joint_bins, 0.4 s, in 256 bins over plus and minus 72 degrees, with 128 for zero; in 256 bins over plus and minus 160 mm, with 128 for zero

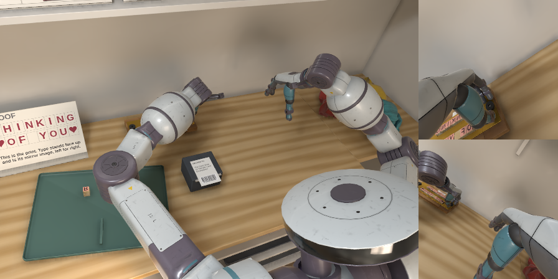R joints 107 55 -40 117 -116 101 -135, 720 -282 245, 0 0 -100, 100 0 0, 119, tips 21 -14 152, 30 130 154, 6 130 155. L joints 122 21 -86 77 55 -70 59, 952 -24 48, 1 -1 -100, -100 3 -1, 28, tips 21 -34 153, 34 -82 155, 9 -82 154. Torso joints 278. Base. Camera -13 418 1018, 60 -35 -72, -39 -91 12

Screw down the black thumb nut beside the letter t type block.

128 128 128 128 128 128 128 255 128 128 128 128 128 128 128 128 128 129 106 127 104 121 81 193 60 128 128 129 128 128 128 128 128 128 127 128 128 128
